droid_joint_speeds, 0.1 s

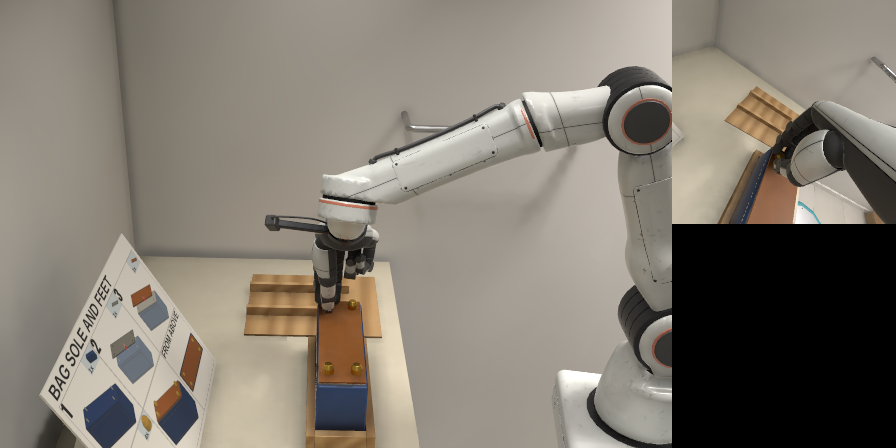R joints -5 12 106 -64 78 85, 599 -85 140, 2 0 -100, 13 -99 1, 5, tips 20 53 176, 35 78 178, 8 80 177, -14 57 87, -30 57 78. Torso joints 435. Base. Camera 431 1058 862, 12 -89 -45, -99 -16 4

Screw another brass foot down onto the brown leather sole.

[0.07, 0.72, -1.00, -0.12, 1.65, 0.54, 1.00, 0.000, 0.000, 0.000, 0.000, 0.000, 0.000, 0.000, 0.000, 0.000, -0.002, 0.004, -0.014, -0.005, 0.005, -0.012, 0.001, 0.000, 0.000, 0.00]
